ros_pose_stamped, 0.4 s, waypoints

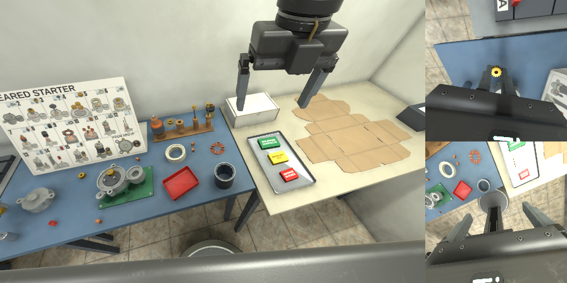R 364 -131 376, 0 0 -100, 0 -100 0, 110. L 309 657 38, 0 0 -100, 99 -12 0, 20. Base. Camera 125 -4 562, 62 -4 -78, -6 -100 0
right_pose: {position: {x: 0.3635, y: -0.1309, z: 0.3759}, orientation: {x: -1.000, y: 0.000, z: 0.000, w: 0.000}}
right_gripper: {position: 0.1100}
left_pose: {position: {x: 0.3088, y: 0.6568, z: 0.0385}, orientation: {x: 0.748, y: 0.664, z: -0.001, w: 0.000}}
left_gripper: {position: 0.0196}
base: {forward: 0.0000, left: 0.0000, turn_left: 0.000}

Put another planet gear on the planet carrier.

right_pose: {position: {x: 0.3638, y: -0.1311, z: 0.3757}, orientation: {x: -1.000, y: -0.001, z: 0.000, w: 0.000}}
left_pose: {position: {x: 0.4044, y: 0.6402, z: 0.0592}, orientation: {x: 0.789, y: 0.614, z: 0.001, w: 0.002}}
left_gripper: {position: 0.0163}
